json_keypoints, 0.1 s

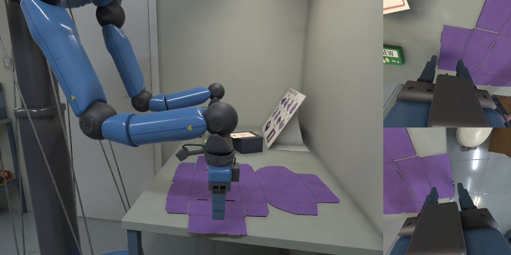R 536 -295 71, -1 8 -100, 5 -99 -8, 50. L 508 229 71, 0 -9 -100, 5 -99 9, 50. Base. Camera 544 -873 412, -12 96 -24, 99 12 0
{"right": {"points": [536.7, -304.9, 190.5, 533.9, -260.0, 73.9, 537.7, -329.6, 68.0]}, "left": {"points": [508.4, 239.4, 190.7, 510.3, 193.9, 74.2, 506.6, 264.0, 68.1]}, "base": [0.0, 0.0, 0.000]}

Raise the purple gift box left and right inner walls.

{"right": {"points": [536.9, -302.1, 171.2, 534.1, -257.2, 54.5, 537.9, -326.8, 48.6]}, "left": {"points": [508.6, 239.4, 170.3, 510.6, 193.9, 53.9, 506.8, 264.0, 47.7]}, "base": [0.0, 0.2, 0.000]}
